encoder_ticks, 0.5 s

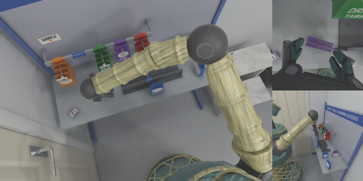R joints 128 -3 53 97 114 59 109, 688 195 78, 24 -11 -97, -43 -90 0, 90. Torso joints 505. Camera 257 143 1115, 33 -10 -94, -43 -90 -5
3505,2012,2654,3153,3351,2714,3283,90,505

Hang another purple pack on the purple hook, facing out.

3506,2012,2654,3154,3350,2714,3283,63,505
